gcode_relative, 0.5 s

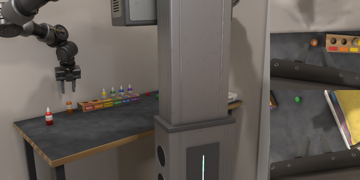R 455 -222 128, 21 1 -98, 7 -100 0, 30. L 528 318 123, 40 3 -91, 7 -100 0, 38. Base. Camera -845 392 425, 93 -27 -23, -29 -96 -4

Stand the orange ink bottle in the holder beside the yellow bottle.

T2 G91 G1 X9.8 Y1.5 Z-24.8
